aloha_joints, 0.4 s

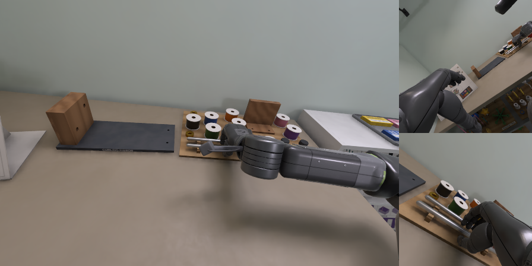R joints 114 68 -93 131 32 -85 87, 563 -312 832, 38 -15 -91, 85 -34 41, 23, tips 15 28 124, 21 66 125, 4 66 125, -12 67 122, -28 69 109. L joints 148 109 -37 128 136 -96 21, 200 330 1067, 45 -21 -87, -79 37 -50, 96, tips 15 12 123, 21 -106 124, 4 -106 125, -13 -107 122, -28 -104 102. Torso joints 98. Base. Head -24 20. Camera 239 -38 1173, 71 -39 -59, -39 -91 13
[2.587, 1.900, -0.638, 2.237, 2.376, -1.683, 0.369, 1.00, 0.015, 0.012, 0.123, 0.021, -0.106, 0.124, 0.004, -0.106, 0.125, -0.013, -0.107, 0.122, -0.028, -0.104, 0.102, 1.984, 1.194, -1.626, 2.285, 0.556, -1.481, 1.518, 0.24, 0.015, 0.028, 0.124, 0.021, 0.066, 0.125, 0.004, 0.066, 0.125, -0.012, 0.067, 0.122, -0.028, 0.069, 0.109, 0.098, 0.000, 0.000, 0.000, -0.421, 0.344]

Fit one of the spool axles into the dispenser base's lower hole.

[2.587, 1.900, -0.638, 2.237, 2.376, -1.683, 0.369, 1.00, 0.015, 0.012, 0.123, 0.021, -0.106, 0.124, 0.004, -0.106, 0.125, -0.013, -0.107, 0.122, -0.028, -0.104, 0.102, 1.985, 1.190, -1.626, 2.283, 0.560, -1.486, 1.516, 0.20, 0.015, 0.032, 0.124, 0.021, 0.064, 0.125, 0.004, 0.063, 0.125, -0.012, 0.064, 0.122, -0.028, 0.066, 0.109, 0.098, 0.000, 0.000, 0.000, -0.421, 0.344]
